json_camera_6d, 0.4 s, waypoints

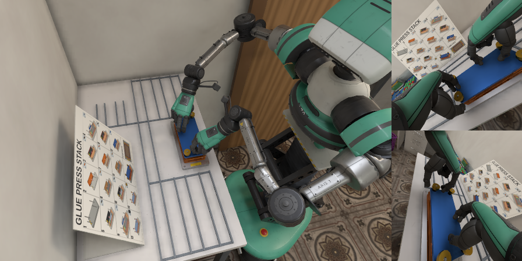R -46 -21 1127, -9 69 71, -34 65 -68, 37, tips 15 21 124, 24 73 125, 6 73 125, -10 40 66, -21 39 60. L 30 69 1055, -8 61 79, 97 -15 21, 37, tips 15 -21 125, 24 -73 126, 6 -73 125, -10 -40 66, -21 -39 60. Base. Camera 948, 6 -62 -78
{"right": {"position": [-0.046, -0.021, 1.127], "rotation": [0.936, 0.307, -0.174, -0.340, 0.652, -0.677], "gripper": 0.037, "thumb": [0.015, 0.021, 0.124], "index": [0.024, 0.073, 0.125], "middle": [0.006, 0.073, 0.125], "ring": [-0.010, 0.040, 0.066], "little": [-0.021, 0.039, 0.060]}, "left": {"position": [0.030, 0.069, 1.055], "rotation": [-0.248, -0.780, 0.575, 0.965, -0.149, 0.214], "gripper": 0.037, "thumb": [0.015, -0.021, 0.125], "index": [0.024, -0.073, 0.126], "middle": [0.006, -0.073, 0.125], "ring": [-0.010, -0.040, 0.066], "little": [-0.021, -0.039, 0.060]}, "base": [0.000, 0.000, 0.000]}

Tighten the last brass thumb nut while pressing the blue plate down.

{"right": {"position": [-0.046, -0.015, 1.134], "rotation": [0.936, 0.304, -0.177, -0.339, 0.646, -0.684], "gripper": 0.036, "thumb": [0.015, 0.023, 0.124], "index": [0.024, 0.073, 0.125], "middle": [0.006, 0.074, 0.125], "ring": [-0.010, 0.040, 0.066], "little": [-0.021, 0.039, 0.059]}, "left": {"position": [0.027, 0.072, 1.055], "rotation": [-0.247, -0.773, 0.585, 0.967, -0.154, 0.204], "gripper": 0.017, "thumb": [0.015, -0.033, 0.125], "index": [0.024, -0.060, 0.126], "middle": [0.006, -0.061, 0.125], "ring": [-0.010, -0.040, 0.066], "little": [-0.021, -0.039, 0.060]}, "base": [0.000, 0.000, 0.000]}
